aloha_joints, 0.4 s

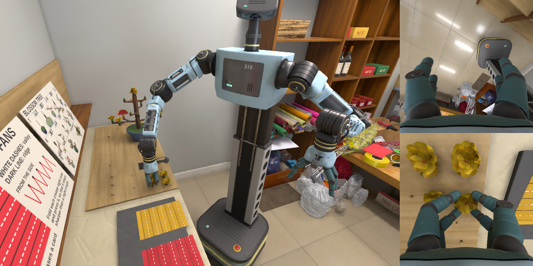R joints 52 36 -89 70 66 -60 -22, 475 -229 52, 0 -1 -100, 47 88 0, 17, tips 19 -17 130, 19 16 130, -19 15 131, -19 -17 130. L joints -39 43 40 139 59 -110 102, 260 398 286, 0 0 -100, 0 -100 0, 112, tips 19 66 131, 19 -66 131, -19 -66 131, -19 66 131. Torso joints 850. Base. Camera 928 460 751, -67 -57 -47, -65 76 2
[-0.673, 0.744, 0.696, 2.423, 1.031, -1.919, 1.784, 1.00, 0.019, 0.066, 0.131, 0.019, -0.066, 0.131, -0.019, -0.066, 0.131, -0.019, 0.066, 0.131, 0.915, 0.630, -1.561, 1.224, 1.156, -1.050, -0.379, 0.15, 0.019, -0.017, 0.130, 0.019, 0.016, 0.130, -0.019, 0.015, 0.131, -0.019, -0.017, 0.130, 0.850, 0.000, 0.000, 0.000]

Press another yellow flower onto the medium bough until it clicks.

[-0.674, 0.743, 0.697, 2.424, 1.031, -1.919, 1.784, 1.00, 0.019, 0.066, 0.131, 0.019, -0.066, 0.131, -0.019, -0.066, 0.131, -0.019, 0.066, 0.131, 0.980, 0.945, -1.513, 1.564, 1.201, -1.154, -0.420, 0.02, 0.019, -0.006, 0.126, 0.019, 0.000, 0.124, -0.019, -0.002, 0.123, -0.019, 0.000, 0.123, 0.850, 0.000, 0.000, 0.000]
